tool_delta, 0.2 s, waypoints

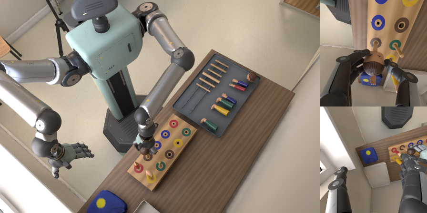R -404 992 249, 0 100 0, 77 0 64, 126, tips 0 -75 145, 23 74 147, 0 74 147, -23 74 147. L -155 1270 387, -13 99 -8, 80 6 -60, 47, tips 0 34 145, 23 -18 147, 0 -31 147, -23 -26 147. Base. Camera 1454, -6 90 44, 100 6 0

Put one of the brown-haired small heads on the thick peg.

R500501500500500500500i500500500m500500500r500500500 L501500505500500500486t500485497i500507498m500506499r500510498 B500500500
